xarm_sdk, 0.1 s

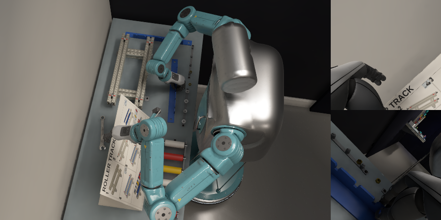R 262 -196 807, 0 0 -100, -100 -8 0, 1, tips 15 39 125, 21 55 126, 4 55 126. L 419 236 1142, 0 0 -100, -100 0 0, 96, tips 15 12 123, 21 -106 124, 4 -106 125. Base. Camera 262 657 2365, 2 -42 -91, -99 -14 4
right.set_servo_cartesian([261.9, -196.0, 806.9, -179.8, 0.0, -85.7])
right.set_gripper_position(8)
right.move_thumb(15.4, 39.0, 125.4)
right.move_index(21.2, 54.9, 126.0)
right.move_middle(3.9, 55.0, 126.1)
left.set_servo_cartesian([419.1, 236.0, 1142.3, 180.0, 0.0, -90.0])
left.set_gripper_position(850)
left.move_thumb(15.2, 12.0, 123.1)
left.move_index(21.2, -105.7, 124.2)
left.move_middle(4.1, -106.2, 125.3)
base.move(0.0, 0.0, 0.0)

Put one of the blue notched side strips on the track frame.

right.set_servo_cartesian([261.8, -196.0, 806.8, -179.8, 0.0, -85.7])
right.set_gripper_position(4)
right.move_thumb(16.4, 53.0, 119.4)
right.move_index(20.2, 47.9, 122.0)
right.move_middle(3.9, 51.0, 123.1)
left.set_servo_cartesian([419.2, 235.9, 1142.2, 180.0, 0.0, -90.0])
base.move(-0.1, -0.2, 0.0)
